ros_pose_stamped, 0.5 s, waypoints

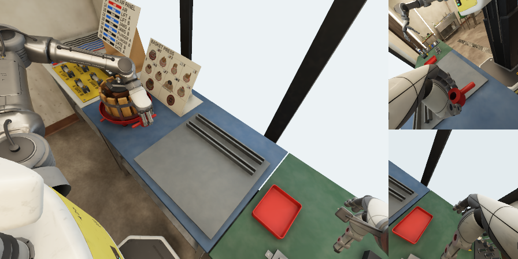R 558 -360 305, 0 0 -100, 100 0 0, 104, tips 9 -10 133, 25 112 135, 7 113 135, -11 113 131. L 465 381 151, 0 0 -100, 9 100 0, 33, tips 14 -25 134, 26 -75 135, 7 -74 135, -11 -46 61. Base. Camera 211 -175 782, 47 44 -77, 71 -70 3
right_pose: {position: {x: 0.5578, y: -0.3597, z: 0.3050}, orientation: {x: -0.707, y: -0.707, z: 0.001, w: 0.001}}
right_gripper: {position: 0.1037}
right_thumb: {thumb_x: 0.0088, thumb_y: -0.0100, thumb_z: 0.1331}
right_index: {index_x: 0.0249, index_y: 0.1123, index_z: 0.1349}
right_middle: {middle_x: 0.0065, middle_y: 0.1127, middle_z: 0.1353}
right_ring: {ring_x: -0.0114, ring_y: 0.1131, ring_z: 0.1313}
left_pose: {position: {x: 0.4654, y: 0.3809, z: 0.1505}, orientation: {x: 0.046, y: 0.999, z: -0.001, w: 0.002}}
left_gripper: {position: 0.0334}
left_thumb: {thumb_x: 0.0144, thumb_y: -0.0250, thumb_z: 0.1338}
left_index: {index_x: 0.0257, index_y: -0.0747, index_z: 0.1350}
left_middle: {middle_x: 0.0066, middle_y: -0.0745, middle_z: 0.1353}
left_ring: {ring_x: -0.0106, ring_y: -0.0464, ring_z: 0.0606}
base: {forward: 0.0000, left: 0.0000, turn_left: 0.000}

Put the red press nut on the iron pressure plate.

right_pose: {position: {x: 0.5577, y: -0.3597, z: 0.3051}, orientation: {x: -0.707, y: -0.707, z: 0.001, w: 0.001}}
left_pose: {position: {x: 0.4753, y: 0.4461, z: 0.1943}, orientation: {x: -0.258, y: 0.966, z: 0.001, w: 0.000}}
left_gripper: {position: 0.0189}
left_thumb: {thumb_x: 0.0144, thumb_y: -0.0520, thumb_z: 0.1258}
left_index: {index_x: 0.0239, index_y: -0.0609, index_z: 0.1311}
left_middle: {middle_x: 0.0062, middle_y: -0.0614, middle_z: 0.1308}
left_ring: {ring_x: -0.0106, ring_y: -0.0465, ring_z: 0.0606}
